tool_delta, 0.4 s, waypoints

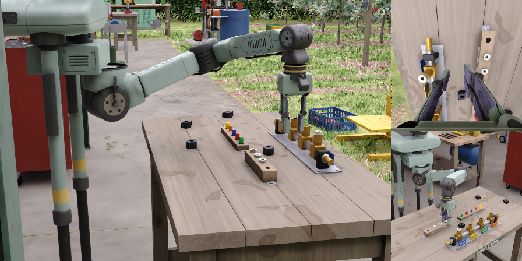R 275 385 1518, 1 100 0, -99 1 -17, 31. Base. Camera 518, 0 26 97, 100 1 0

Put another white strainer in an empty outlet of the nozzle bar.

R523596540499500500500 B500500500
